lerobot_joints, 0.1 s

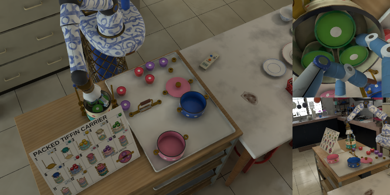R joints 59 45 31 95 -14 54 -121, 454 -247 104, -2 22 -98, -10 97 22, 50, tips 0 29 102, 32 16 149, -32 16 148. Torso joints 581. Base. Camera 1308 -420 1419, -49 25 -84, 46 89 -1
{"j1.pos": 58.8, "j2.pos": 44.8, "j3.pos": 30.9, "j4.pos": 94.7, "j5.pos": -14.1, "j6.pos": 54.3, "j7.pos": -120.8, "grip.pos": 36, "thumb_x.pos": 0.0, "thumb_y.pos": 28.8, "thumb_z.pos": 102.2, "index_x.pos": 31.9, "index_y.pos": 15.6, "index_z.pos": 148.6, "middle_x.pos": -31.7, "middle_y.pos": 15.7, "middle_z.pos": 147.5, "t1.pos": 581.2, "forward.pos": 0.0, "left.pos": 0.0, "turn_left.pos": 0.0}

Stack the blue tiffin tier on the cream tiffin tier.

{"j1.pos": 58.8, "j2.pos": 44.7, "j3.pos": 30.9, "j4.pos": 94.7, "j5.pos": -14.2, "j6.pos": 54.2, "j7.pos": -120.8, "grip.pos": 38, "thumb_x.pos": 0.0, "thumb_y.pos": 28.5, "thumb_z.pos": 101.5, "index_x.pos": 34.0, "index_y.pos": 19.6, "index_z.pos": 146.6, "middle_x.pos": -34.7, "middle_y.pos": 18.7, "middle_z.pos": 147.5, "t1.pos": 581.2, "forward.pos": 0.0, "left.pos": 0.0, "turn_left.pos": 0.0}
